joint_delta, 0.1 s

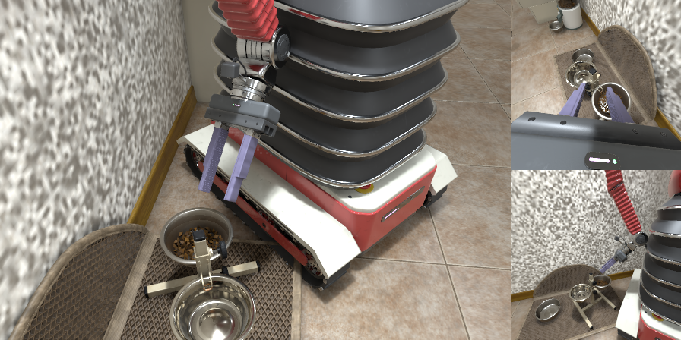R joints 80 102 106 -11 -72 6, 143 -396 329, 30 -64 -71, -95 -27 -16, 51. Camera 587 -665 819, -59 47 -65, 63 78 -1

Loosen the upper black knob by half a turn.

R487504480489532612500
